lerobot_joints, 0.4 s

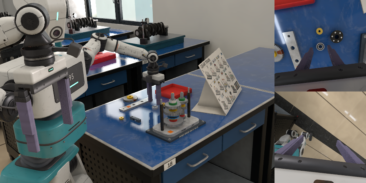R joints -3 121 33 101 -52 108 -153, 333 -384 398, 0 0 -100, 0 -100 0, 128. L joints 67 106 -89 84 -81 69 39, 241 674 46, 0 0 -100, 88 -47 0, 55. Torso joints 357. Base. Camera 769 -944 731, -34 88 -34, 94 34 -6
{"right_j1.pos": -3.0, "right_j2.pos": 121.4, "right_j3.pos": 32.7, "right_j4.pos": 100.9, "right_j5.pos": -51.6, "right_j6.pos": 108.1, "right_j7.pos": -152.5, "right_grip.pos": 100, "left_j1.pos": 66.7, "left_j2.pos": 106.0, "left_j3.pos": -89.0, "left_j4.pos": 84.2, "left_j5.pos": -80.9, "left_j6.pos": 69.4, "left_j7.pos": 38.7, "left_grip.pos": 43, "t1.pos": 356.9, "forward.pos": 0.0, "left.pos": 0.0, "turn_left.pos": 0.0}

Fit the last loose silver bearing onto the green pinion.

{"right_j1.pos": -3.0, "right_j2.pos": 121.5, "right_j3.pos": 32.7, "right_j4.pos": 100.8, "right_j5.pos": -51.6, "right_j6.pos": 108.1, "right_j7.pos": -152.5, "right_grip.pos": 100, "left_j1.pos": 66.4, "left_j2.pos": 105.6, "left_j3.pos": -89.5, "left_j4.pos": 83.9, "left_j5.pos": -80.8, "left_j6.pos": 68.6, "left_j7.pos": 38.7, "left_grip.pos": 36, "t1.pos": 356.8, "forward.pos": -0.1, "left.pos": 0.0, "turn_left.pos": 0.0}
